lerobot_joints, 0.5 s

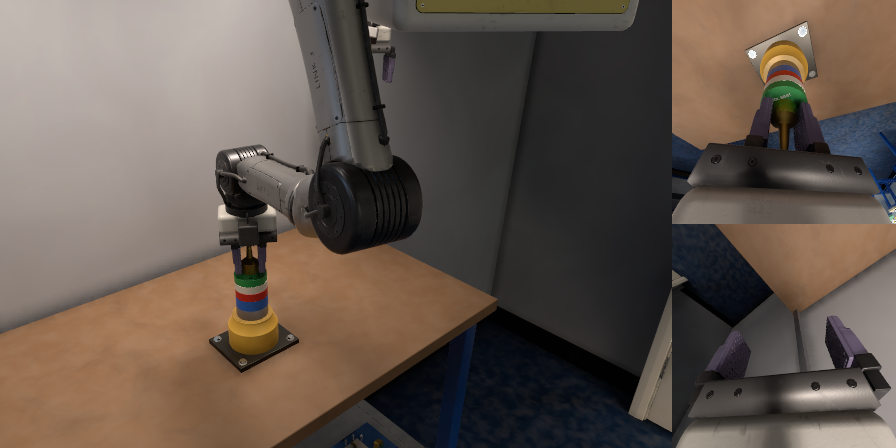R joints 81 14 -100 98 -101 80 -94, 459 18 438, 0 0 -100, 0 100 0, 94. L joints -32 -8 18 118 3 -85 157, 170 299 176, 0 0 -100, -6 -100 0, 29. Torso joints 733. Base. Camera -655 354 647, 87 -22 -43, -24 -97 2
{"right_j1.pos": 80.7, "right_j2.pos": 14.4, "right_j3.pos": -99.7, "right_j4.pos": 98.2, "right_j5.pos": -100.8, "right_j6.pos": 79.5, "right_j7.pos": -94.4, "right_grip.pos": 100, "left_j1.pos": -31.9, "left_j2.pos": -8.3, "left_j3.pos": 17.9, "left_j4.pos": 117.6, "left_j5.pos": 2.6, "left_j6.pos": -85.1, "left_j7.pos": 157.0, "left_grip.pos": 31, "t1.pos": 732.9, "forward.pos": 0.0, "left.pos": 0.0, "turn_left.pos": 0.0}

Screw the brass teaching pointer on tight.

{"right_j1.pos": 80.8, "right_j2.pos": 14.4, "right_j3.pos": -99.7, "right_j4.pos": 98.3, "right_j5.pos": -100.8, "right_j6.pos": 79.6, "right_j7.pos": -94.4, "right_grip.pos": 100, "left_j1.pos": -35.1, "left_j2.pos": 8.7, "left_j3.pos": 4.5, "left_j4.pos": 117.6, "left_j5.pos": 9.7, "left_j6.pos": -83.0, "left_j7.pos": 130.6, "left_grip.pos": 20, "t1.pos": 732.6, "forward.pos": -0.1, "left.pos": 0.2, "turn_left.pos": 0.0}
